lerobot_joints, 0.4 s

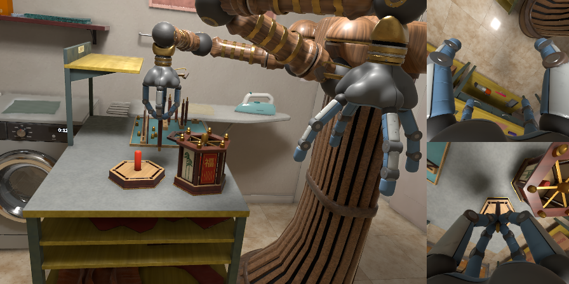R joints 16 93 -85 95 94 -95 -11, 645 71 228, 0 0 -100, 0 100 0, 9, tips 0 -15 176, 14 1 176, -1 14 176, -14 -1 176. L joints 10 110 75 126 -115 -90 -49, 202 656 340, 0 0 -100, 0 -100 0, 195, tips 0 110 179, 110 0 179, 0 -110 179, -110 0 179. Torso joints 328. Base. Camera 511 1218 544, -6 -94 -33, -99 2 10
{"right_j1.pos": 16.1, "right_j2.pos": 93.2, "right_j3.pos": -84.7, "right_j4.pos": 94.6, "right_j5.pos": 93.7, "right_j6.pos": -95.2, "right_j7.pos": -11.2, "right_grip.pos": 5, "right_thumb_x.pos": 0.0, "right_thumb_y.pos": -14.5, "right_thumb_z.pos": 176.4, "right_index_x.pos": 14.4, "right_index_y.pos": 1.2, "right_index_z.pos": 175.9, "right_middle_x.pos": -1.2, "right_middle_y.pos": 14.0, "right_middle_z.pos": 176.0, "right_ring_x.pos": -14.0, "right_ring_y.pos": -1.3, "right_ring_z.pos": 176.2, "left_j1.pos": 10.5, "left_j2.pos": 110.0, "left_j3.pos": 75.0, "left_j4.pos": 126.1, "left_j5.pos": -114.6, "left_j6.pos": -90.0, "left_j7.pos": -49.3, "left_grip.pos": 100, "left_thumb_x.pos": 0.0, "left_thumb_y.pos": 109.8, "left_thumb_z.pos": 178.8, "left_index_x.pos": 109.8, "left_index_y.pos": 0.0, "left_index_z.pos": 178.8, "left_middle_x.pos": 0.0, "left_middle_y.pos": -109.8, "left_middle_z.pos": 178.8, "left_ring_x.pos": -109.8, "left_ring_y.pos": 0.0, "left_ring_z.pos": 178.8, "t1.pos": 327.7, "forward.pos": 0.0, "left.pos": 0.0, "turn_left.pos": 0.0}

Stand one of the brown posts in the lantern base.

{"right_j1.pos": 3.4, "right_j2.pos": 93.2, "right_j3.pos": -86.3, "right_j4.pos": 79.5, "right_j5.pos": 92.3, "right_j6.pos": -93.9, "right_j7.pos": -13.8, "right_grip.pos": 0, "right_thumb_x.pos": 0.0, "right_thumb_y.pos": 4.2, "right_thumb_z.pos": 163.6, "right_index_x.pos": -12.6, "right_index_y.pos": -1.9, "right_index_z.pos": 156.9, "right_middle_x.pos": 0.9, "right_middle_y.pos": -12.0, "right_middle_z.pos": 157.0, "right_ring_x.pos": 12.7, "right_ring_y.pos": 0.2, "right_ring_z.pos": 156.6, "left_j1.pos": 10.4, "left_j2.pos": 110.1, "left_j3.pos": 74.8, "left_j4.pos": 126.2, "left_j5.pos": -114.7, "left_j6.pos": -90.1, "left_j7.pos": -49.3, "left_grip.pos": 100, "left_thumb_x.pos": 0.0, "left_thumb_y.pos": 109.8, "left_thumb_z.pos": 178.8, "left_index_x.pos": 109.9, "left_index_y.pos": 0.0, "left_index_z.pos": 178.8, "left_middle_x.pos": 0.0, "left_middle_y.pos": -109.9, "left_middle_z.pos": 178.8, "left_ring_x.pos": -109.9, "left_ring_y.pos": 0.0, "left_ring_z.pos": 178.8, "t1.pos": 327.4, "forward.pos": 0.0, "left.pos": 0.1, "turn_left.pos": 0.0}
